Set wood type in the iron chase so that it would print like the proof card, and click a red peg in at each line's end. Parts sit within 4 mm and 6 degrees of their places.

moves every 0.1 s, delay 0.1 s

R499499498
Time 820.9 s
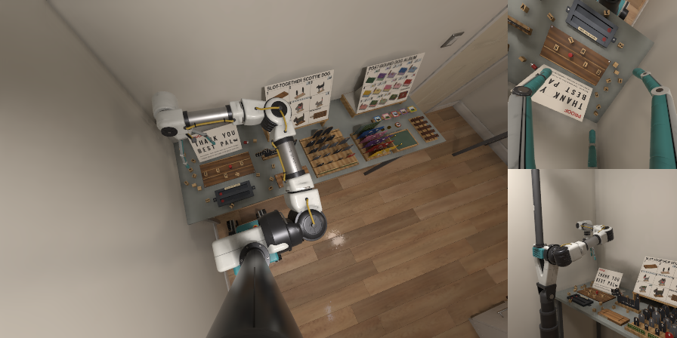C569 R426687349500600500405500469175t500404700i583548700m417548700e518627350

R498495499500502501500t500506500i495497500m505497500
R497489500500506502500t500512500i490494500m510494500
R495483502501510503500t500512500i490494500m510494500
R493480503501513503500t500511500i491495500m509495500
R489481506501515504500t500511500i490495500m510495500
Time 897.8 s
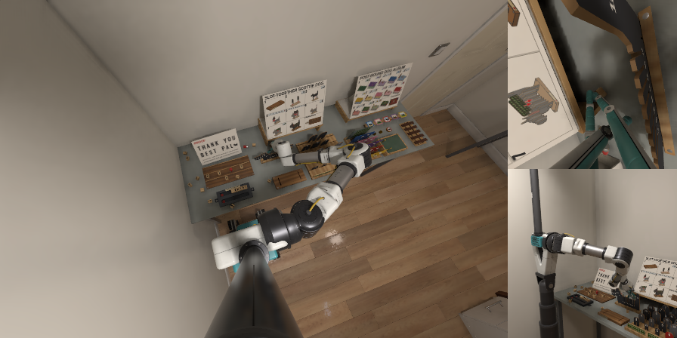C569 R533776407491581558445544429048t500579673i496505712m499494712e608669330

R484498493485500498500m502504501
R484499492484500497500i498497499m503504500
R485499492484500497500i498497499m501505501
R484499492483500497500i497498499
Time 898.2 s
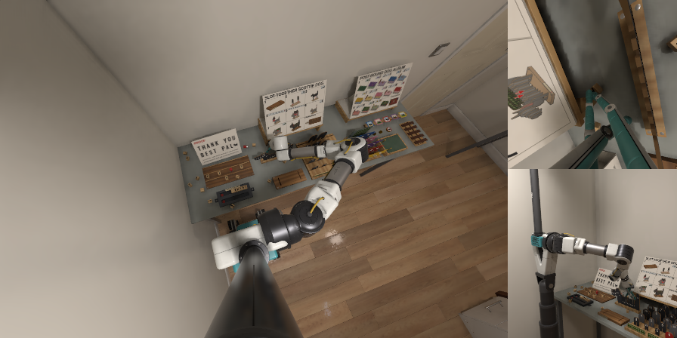C569 R529776405493589545446534423049t500579673i496504712m499492712e604665335

R484499493483500497500i499499500
R485499494483500497500
R484499494484500498500i498499500m502507500
R484498494484500498500i499499500
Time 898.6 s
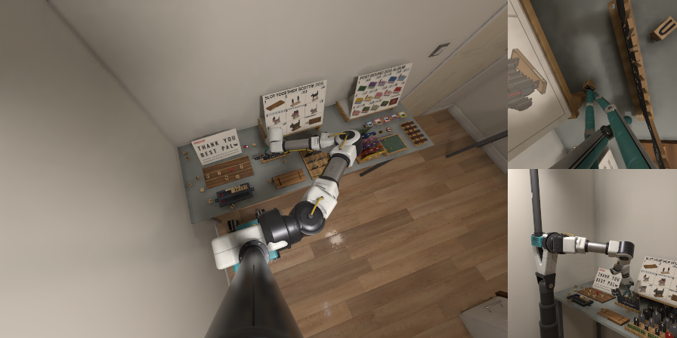C569 R525776402495595530447523419049t500579673i496505712m499493712e597661341

R484497493484500498500i499499500m501504500
R485497493485500498500
R487499494488500498500
hold
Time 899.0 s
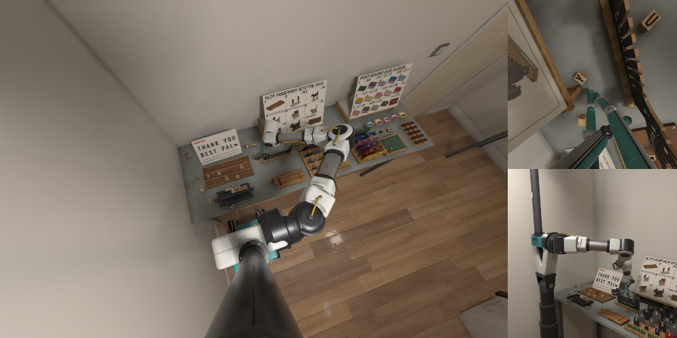C569 R520776398497599510447508416049t500579673i497508713m500496712e589659346

hold
hold
hold
hold
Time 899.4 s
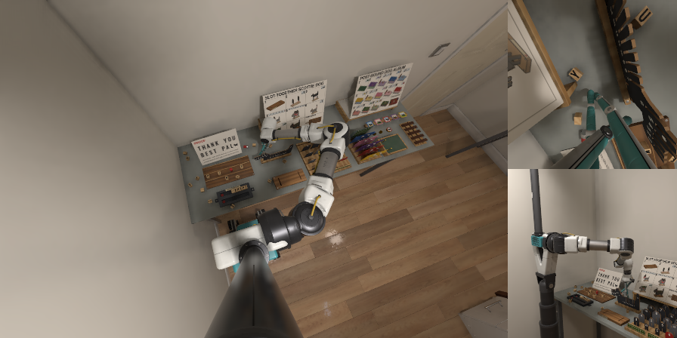C569 R519777397499600504447503415049t500579673i497508713m500496712e585659348

R499495499499500500500
R499490499
R499481499
R500474498
R500468498
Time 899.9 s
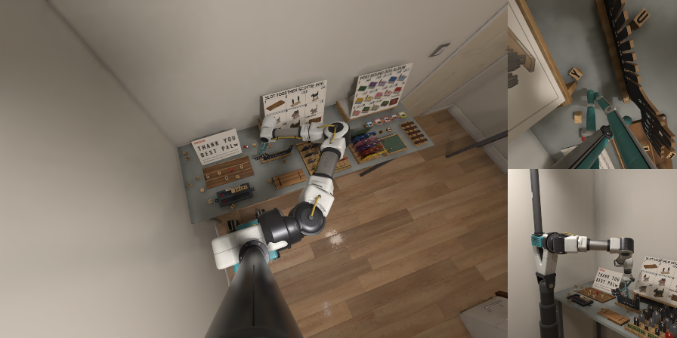C569 R519774397499600503447502415049t500579673i497508713m500496712e586658347

R500467497
R499475498500500499500
hold
R500494498
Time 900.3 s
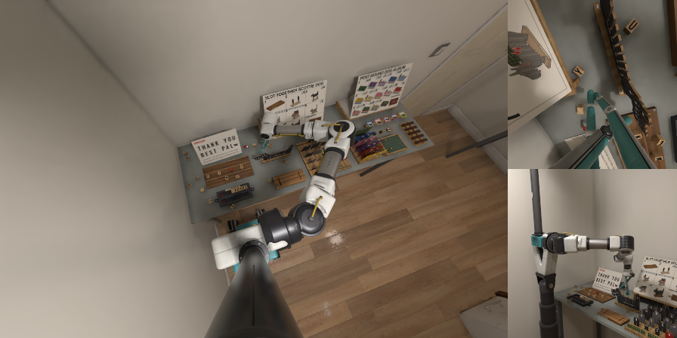C569 R519765397498600503447502415049t500579673i497508713m500496712e588654346

hold
hold
hold
R500485499502509503500
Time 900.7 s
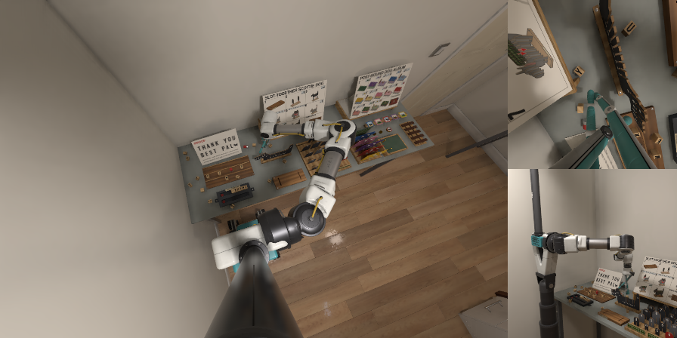C569 R519764397499600503447502415049t500579673i497508713m500496712e588653346

R501473499504519506500
R507466500506532511500e534491478
R514470500507542515500
R526479498506549519500
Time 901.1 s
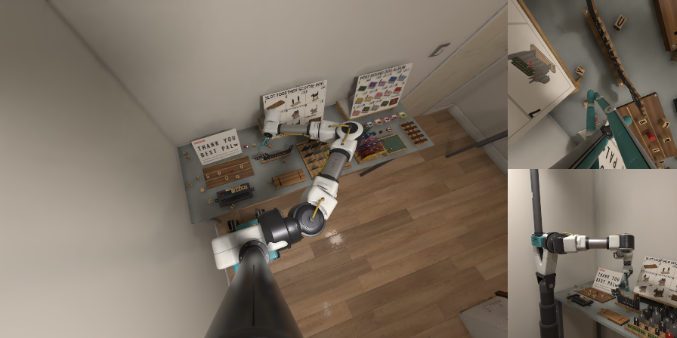C569 R520757397493599509430501429049t500579673i497508713m500496712e594652343

R535490494505551522500
R538503488503549523500
R534513487502545522500
R521529496500539521500
